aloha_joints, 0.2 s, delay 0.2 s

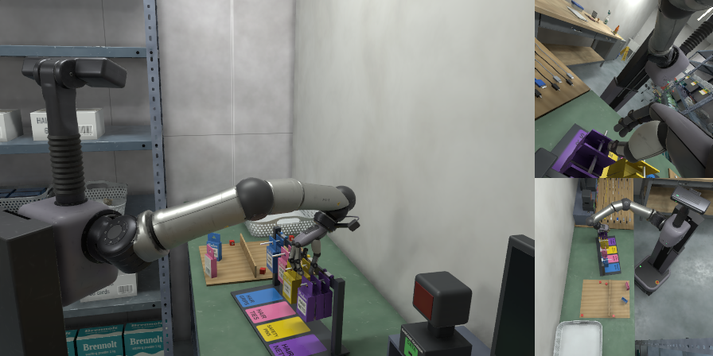R joints 130 51 20 58 -36 -115 -144, 395 -418 219, -17 -10 -98, -71 70 6, 14, tips 12 25 105, 19 51 106, 6 53 106, -8 34 54. Torso joints 821. Base. Camera -501 -876 721, 81 52 -26, 54 -84 1
[2.270, 0.889, 0.351, 1.021, -0.637, -2.003, -2.516, 0.17, 0.012, 0.025, 0.105, 0.019, 0.051, 0.106, 0.006, 0.053, 0.106, -0.008, 0.034, 0.054, 0.821, 0.000, 0.000, 0.000]

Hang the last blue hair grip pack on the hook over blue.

[2.338, 0.797, 0.380, 1.095, -0.243, -1.723, -1.880, 0.18, 0.012, 0.025, 0.105, 0.019, 0.052, 0.106, 0.006, 0.052, 0.106, -0.008, 0.034, 0.055, 0.821, 0.000, 0.000, 0.000]
